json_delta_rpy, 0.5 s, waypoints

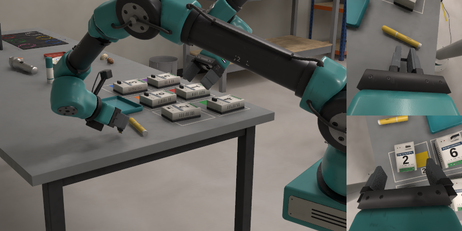R 636 -139 110, 28 68 -68, 92 -39 -1, 94. L 695 144 45, -15 -83 -53, -98 18 0, 17. Camera -308 1214 563, 57 -75 -33, -79 -61 0

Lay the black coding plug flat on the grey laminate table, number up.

{"right": {"position": {"x": -6.8, "y": -14.9, "z": 17.6}, "rotation": {"roll": 0.0, "pitch": 0.1, "yaw": 0.1}}, "left": {"position": {"x": 4.3, "y": 25.2, "z": -14.9}, "rotation": {"roll": 0.1, "pitch": 0.0, "yaw": -0.1}, "grip": 0.15}}
